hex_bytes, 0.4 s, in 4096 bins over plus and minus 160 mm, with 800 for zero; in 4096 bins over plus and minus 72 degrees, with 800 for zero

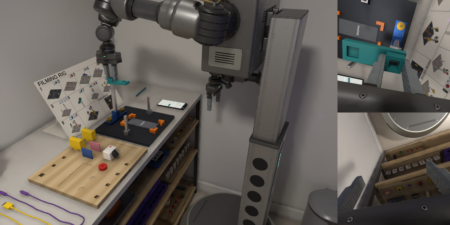R 234 677 1334, 0 100 0, -51 0 -86, 110. L -280 468 1211, 4 99 -10, -91 7 41, 29. Base. Camera 703, -1 48 88, 100 2 0

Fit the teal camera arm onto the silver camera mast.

8008008008008008000008477B0816800800800FF9800800800
